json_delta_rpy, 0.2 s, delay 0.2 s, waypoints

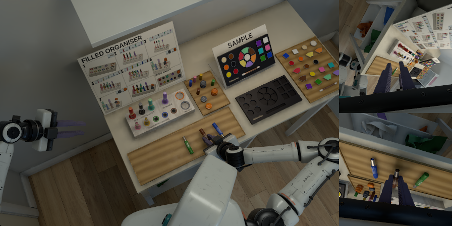R 422 -188 45, 56 17 -81, -37 93 -6, 15. L 478 291 261, 21 -62 -76, 80 -34 50, 23. Base. Camera 63 31 1284, 38 -6 -92, -17 -98 -1

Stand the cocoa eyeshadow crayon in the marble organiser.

{"right": {"position": {"x": 32.3, "y": 26.0, "z": 34.7}, "rotation": {"roll": -30.3, "pitch": -1.9, "yaw": 30.2}, "grip": 0.00}, "left": {"position": {"x": 0.9, "y": -0.4, "z": -0.1}}}
